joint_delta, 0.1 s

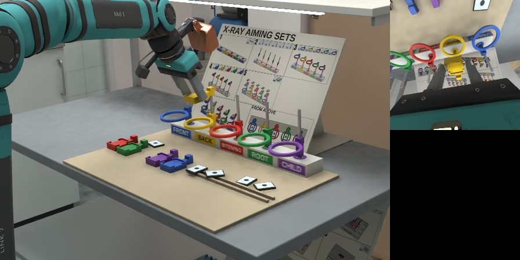R joints -44 2 96 -14 55 29, 609 471 147, 46 17 -87, -35 94 0, 48. Camera 92 -961 545, 32 90 -31, 94 -35 -4

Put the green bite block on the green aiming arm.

R499495505504505500505
